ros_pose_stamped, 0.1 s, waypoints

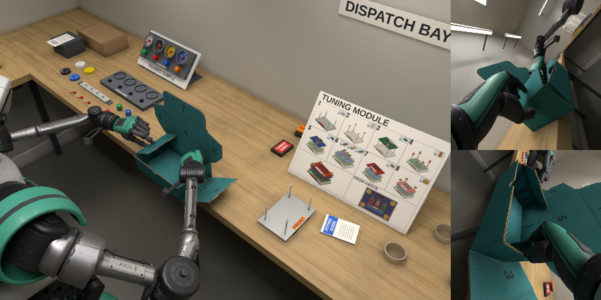R 564 -105 921, 51 1 -86, 28 94 18, 0, tips 15 43 124, 16 54 126, 7 45 63, -10 43 56, -22 42 51. L 524 98 959, 40 -68 -61, 0 67 -74, 26, tips 15 -18 124, 15 -75 125, 6 -44 74, -10 -40 66, -22 -39 60. Base. Camera -52 -802 1886, 54 50 -68, 68 -74 0
right_pose: {position: {x: 0.5640, y: -0.1049, z: 0.9208}, orientation: {x: 0.161, y: 0.951, z: 0.049, w: 0.258}}
right_gripper: {position: 0.0000}
right_thumb: {thumb_x: 0.0148, thumb_y: 0.0431, thumb_z: 0.1240}
right_index: {index_x: 0.0162, index_y: 0.0544, index_z: 0.1259}
right_middle: {middle_x: 0.0066, middle_y: 0.0447, middle_z: 0.0629}
right_ring: {ring_x: -0.0102, ring_y: 0.0427, ring_z: 0.0556}
right_little: {little_x: -0.0220, little_y: 0.0420, little_z: 0.0508}
left_pose: {position: {x: 0.5241, y: 0.0981, z: 0.9591}, orientation: {x: -0.084, y: 0.894, z: -0.397, w: 0.189}}
left_gripper: {position: 0.0258}
left_thumb: {thumb_x: 0.0152, thumb_y: -0.0184, thumb_z: 0.1241}
left_index: {index_x: 0.0146, index_y: -0.0746, index_z: 0.1251}
left_middle: {middle_x: 0.0061, middle_y: -0.0438, middle_z: 0.0742}
left_ring: {ring_x: -0.0097, ring_y: -0.0397, ring_z: 0.0662}
left_little: {little_x: -0.0215, little_y: -0.0390, little_z: 0.0599}
base: {forward: 0.0000, left: 0.0000, turn_left: 0.000}

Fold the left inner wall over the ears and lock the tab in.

right_pose: {position: {x: 0.5647, y: -0.1050, z: 0.9149}, orientation: {x: 0.160, y: 0.953, z: 0.049, w: 0.252}}
right_gripper: {position: 0.0006}
right_thumb: {thumb_x: 0.0257, thumb_y: 0.0750, thumb_z: 0.1070}
right_index: {index_x: 0.0241, index_y: 0.0188, index_z: 0.1050}
right_ring: {ring_x: -0.0106, ring_y: 0.0421, ring_z: 0.0561}
right_little: {little_x: -0.0213, little_y: 0.0411, little_z: 0.0515}
left_pose: {position: {x: 0.5238, y: 0.0925, z: 0.9511}, orientation: {x: -0.067, y: 0.926, z: -0.315, w: 0.196}}
left_gripper: {position: 0.0253}
left_thumb: {thumb_x: 0.0152, thumb_y: -0.0204, thumb_z: 0.1241}
left_index: {index_x: 0.0156, index_y: -0.0736, index_z: 0.1251}
left_middle: {middle_x: 0.0060, middle_y: -0.0441, middle_z: 0.0745}
left_ring: {ring_x: -0.0097, ring_y: -0.0396, ring_z: 0.0662}
left_little: {little_x: -0.0213, little_y: -0.0393, little_z: 0.0603}
base: {forward: -0.0001, left: -0.0007, turn_left: 0.000}
